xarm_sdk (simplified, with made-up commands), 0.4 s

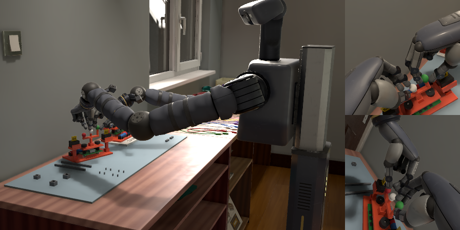R 738 47 138, 25 41 -88, 62 63 47, 12, tips 15 32 124, 24 59 125, 7 60 126, -10 40 66, -22 39 59. L 749 100 145, 6 -28 -96, -91 38 -17, 4, tips 15 -38 125, 24 -56 125, 6 -56 125, -10 -40 66, -21 -39 60. Base. Camera -279 1439 551, 43 -88 -21, -90 -44 2
right.set_servo_cartesian([738.1, 47.1, 137.9, 151.9, -5.5, 138.1])
right.set_gripper_position(110)
right.move_thumb(14.9, 32.1, 124.3)
right.move_index(23.8, 59.4, 125.2)
right.move_middle(6.6, 59.6, 125.8)
right.move_ring(-9.8, 40.3, 65.7)
right.move_little(-21.7, 38.9, 59.2)
left.set_servo_cartesian([748.9, 100.0, 144.8, -169.7, -13.6, -115.1])
left.set_gripper_position(32)
left.move_thumb(14.9, -37.7, 124.7)
left.move_index(24.1, -56.4, 125.3)
left.move_middle(6.0, -56.3, 125.2)
left.move_ring(-9.9, -40.1, 65.9)
left.move_little(-21.1, -38.8, 59.7)
base.move(0.0, 0.0, 0.0)

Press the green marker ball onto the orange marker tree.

right.set_servo_cartesian([738.1, 47.3, 137.9, 151.9, -5.5, 138.1])
right.set_gripper_position(96)
right.move_thumb(14.8, 32.9, 124.3)
right.move_index(22.9, 57.2, 125.4)
right.move_middle(6.6, 60.1, 124.7)
right.move_ring(-9.8, 40.2, 65.2)
right.move_little(-21.3, 39.1, 58.5)
left.set_servo_cartesian([746.7, 95.8, 143.9, -169.7, -13.6, -115.1])
left.set_gripper_position(34)
left.move_thumb(15.0, -37.7, 124.8)
left.move_index(24.2, -56.4, 125.3)
left.move_middle(6.0, -56.2, 125.2)
left.move_ring(-10.0, -40.0, 65.8)
left.move_little(-20.9, -38.8, 59.8)
